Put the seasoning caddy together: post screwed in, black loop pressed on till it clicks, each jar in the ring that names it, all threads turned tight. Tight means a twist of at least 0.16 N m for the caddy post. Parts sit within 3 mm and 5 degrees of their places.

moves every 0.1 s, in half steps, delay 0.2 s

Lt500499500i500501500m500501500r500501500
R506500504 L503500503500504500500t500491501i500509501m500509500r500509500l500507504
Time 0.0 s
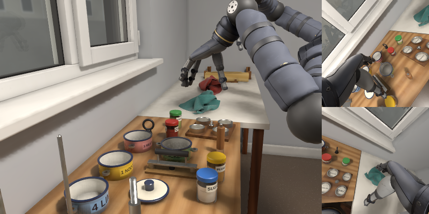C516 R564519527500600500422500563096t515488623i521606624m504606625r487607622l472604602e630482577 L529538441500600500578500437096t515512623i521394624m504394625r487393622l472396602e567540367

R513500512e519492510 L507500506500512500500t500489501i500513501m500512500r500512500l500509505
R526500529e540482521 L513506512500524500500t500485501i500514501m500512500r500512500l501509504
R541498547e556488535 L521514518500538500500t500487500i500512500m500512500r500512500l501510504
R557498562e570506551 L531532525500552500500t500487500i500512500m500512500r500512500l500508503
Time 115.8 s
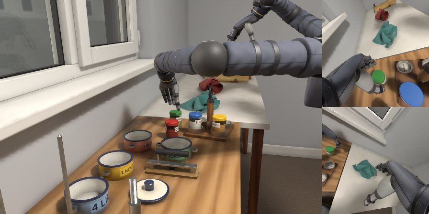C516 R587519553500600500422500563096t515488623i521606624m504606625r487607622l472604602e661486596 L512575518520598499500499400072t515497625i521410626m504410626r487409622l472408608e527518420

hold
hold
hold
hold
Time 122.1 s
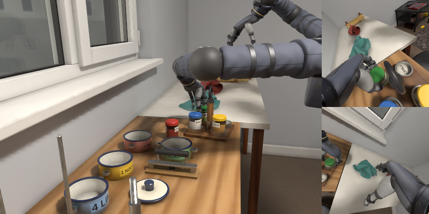C516 R587519553500600500422500563096t515488623i521606624m504606625r487607622l472604602e661486596 L539581521518598492460500408057t516491625i521418626m504418625r487423622l472421610e526522426

Ll500497499
Lr500499500
L500498500
L499488498
L496478495
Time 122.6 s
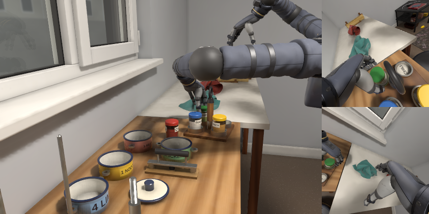C516 R587519553500600500422500563096t515488623i521606624m504606625r487607622l472604602e661486596 L539580521518598492460500408072t515497625i521410626m504410625r487410621l472408608e526522426

L487466488
L475460477e503482480
L458472462e505486468
L446490447e507498461
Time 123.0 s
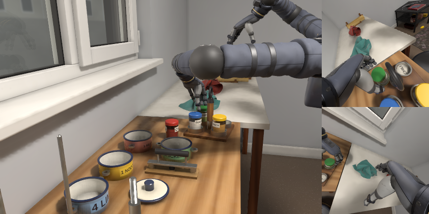C516 R587519553500600500422500563096t515488623i521606624m504606625r487607622l472604602e661486596 L538576520518598492460500408072t515497625i521410626m504410625r487409621l472408608e527520425

L434500437e508506459
L426504433e509508460
L426510432e509508467
L428512433e507506474
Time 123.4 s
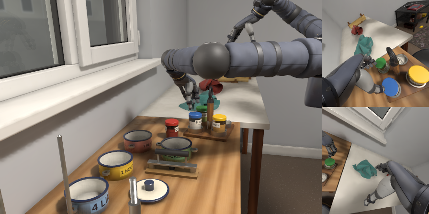C516 R587519553500600500422500563096t515488623i521606624m504606625r487607622l472604602e661486596 L526572509518598492460500408072t515497625i521410626m504410625r487409621l472408608e528519417

L438510442
L451508454
L467506468
L480504480
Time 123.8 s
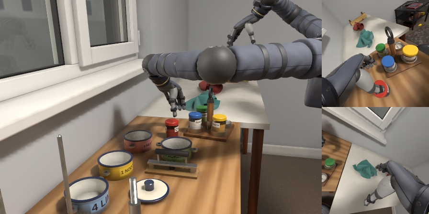C516 R587519553500600500422500563096t515488623i521606624m504606625r487607622l472604602e661486596 L511575494519598492460501408072t515497625i521410626m504410625r487409621l472408608e530521410

L491502493
L497500499
hold
hold
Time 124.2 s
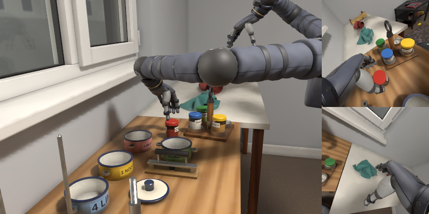C516 R587519553500600500422500563096t515488623i521606624m504606625r487607622l472604602e661486596 L505576489519598492460500408072t515497625i521410626m504410625r487409621l472408608e530522409

hold
L502506499
L502514499
L500522500499502503500
L500526500
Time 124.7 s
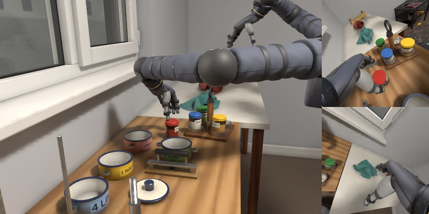C516 R587519553500600500422500563096t515488623i521606624m504606625r487607622l472604602e661486596 L505576489518598492460500408072t515497625i521410626m504410625r487409621l472408608e530522409

L500526500500500500500
L500522500t500497500i500503500m500504500r500504500l500504501
L502514499i500504500m500505500r500505500l500505501
L502508499t500497500i500504500m500505500r500505500l500505501
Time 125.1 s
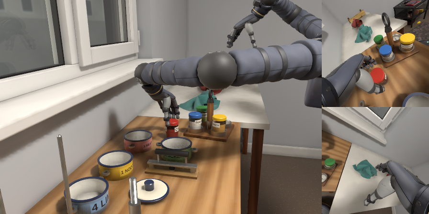C516 R587519553500600500422500563096t515488623i521606624m504606625r487607622l472604602e661486596 L505582489518598492459499409072t515497625i521410626m504410625r487409621l472408608e530524410

L500504500t500497500i500504500m500505500r500505500l500505500
Lt500497500i500504500m500505500r500505500l500505500
Lt500497500i500504500m500505500r500505500l500504500
Lt500497500i500505500m500505500r500505500l500505500
